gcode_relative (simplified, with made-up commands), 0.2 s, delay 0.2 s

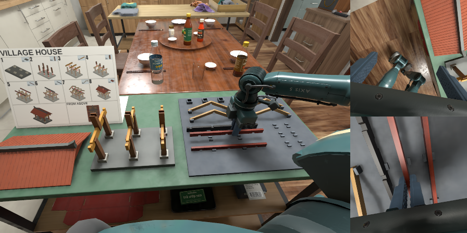R 374 -407 47, 0 0 -100, -93 37 0, 7. L 410 312 278, 1 1 -100, 58 -82 0, 110. Base. Head -26 43. Camera 104 -36 497, 66 -32 -68, -44 -90 0

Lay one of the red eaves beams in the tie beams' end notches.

T1 G91 G1 X-0.1 Y0.0 Z23.7 A0.0 B0.0 C0.0 S0.3
